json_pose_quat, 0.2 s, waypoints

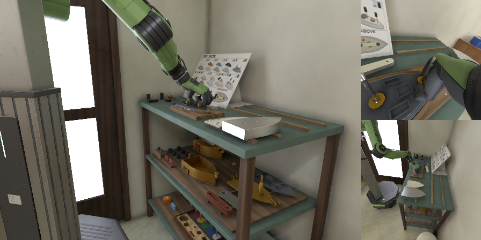R 326 -519 838, 29 -7 -96, -11 -99 3, 16, tips 17 25 107, 18 67 108, 7 44 71, -10 40 64. Base. Camera -694 -645 1050, 94 20 -26, 21 -98 -1
{"arm": {"position": [0.326, -0.519, 0.838], "rotation": [0.025, 0.987, -0.053, 0.147], "gripper": 0.016, "thumb": [0.017, 0.025, 0.107], "index": [0.018, 0.067, 0.108], "middle": [0.007, 0.044, 0.071], "ring": [-0.010, 0.040, 0.064]}, "base": [0.000, 0.000, 0.000]}

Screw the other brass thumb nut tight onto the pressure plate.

{"arm": {"rotation": [-0.006, 0.972, 0.183, 0.148], "index": [0.017, 0.068, 0.108], "middle": [0.007, 0.044, 0.073]}, "base": [0.000, 0.000, -0.001]}
